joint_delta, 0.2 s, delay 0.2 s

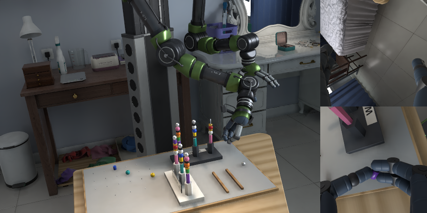R joints -31 23 50 -59 -80 -112, 537 -115 44, -14 -51 -85, -84 51 -17, 1, tips 0 -10 129, 12 5 129, -12 11 131. L joints 0 -18 119 -2 -100 -3, 438 225 136, 66 0 -76, -75 6 -65, 126, tips 0 75 145, 12 -74 147, -12 -74 147. Torso joints 710. Base. Camera 1346 -957 670, -77 52 -37, 59 81 -9

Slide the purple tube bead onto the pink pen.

R437475456394593285499t500502499i500500500m500496498 B500500500
